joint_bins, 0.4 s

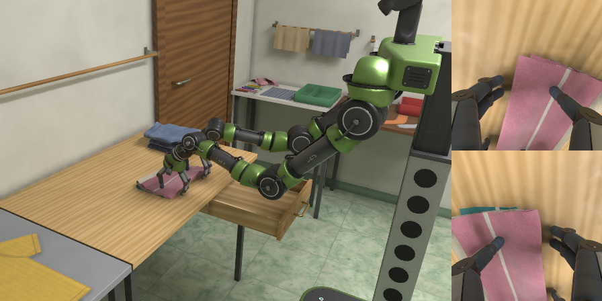R joints -23 43 57 -22 -60 -148, 750 18 825, 9 0 -100, -99 7 -9, 73, tips 0 -46 145, 12 45 147, -12 45 147. L joints -4 34 72 -12 -62 -162, 752 193 825, 9 0 -100, 98 20 9, 73, tips 0 46 146, 12 -45 147, -12 -45 147. Torso joints 531. Base. Camera -54 1363 1631, 40 -82 -41, -89 -46 5

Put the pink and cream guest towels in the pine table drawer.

128 129 124 127 131 129 149 128 128 128 128 128 128 128 128 128 128 128 124 128 132 129 150 128 128 128 128 128 128 128 128 128 128 128 128 128
